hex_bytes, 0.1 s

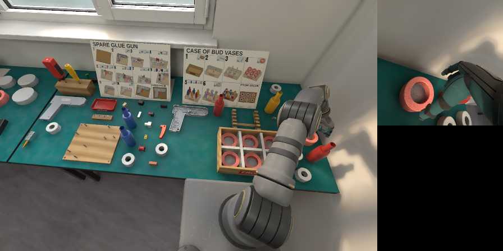R 593 678 406, 0 100 -1, 81 0 -58, 61, tips 13 -11 103, 13 89 104, 5 37 63. Base. Head 4 57. Camera 770, 0 84 54, 100 0 0

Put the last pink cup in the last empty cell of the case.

7FE7F98068008008003B8800800800800800800800800800800800800800800
